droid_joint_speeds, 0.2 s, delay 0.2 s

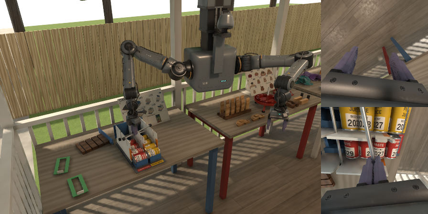R joints 37 127 -92 127 -35 -1 149, 99 -564 1017, 1 0 -100, 86 51 1, 7. L joints 107 50 -113 117 -76 5 -56, 425 249 1098, 0 -1 -100, -54 -84 1, 74. Torso joints 550. Base. Camera 1455 -685 1872, -87 20 -44, 24 97 -4

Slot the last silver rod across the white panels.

[0.02, -0.09, -0.11, 0.01, 0.03, -0.11, 0.35, 1.00, 0.00, 0.00, 0.00, 0.00, 0.00, 0.00, 0.00, 0.21, 0.000, 0.000, 0.000, 0.00]
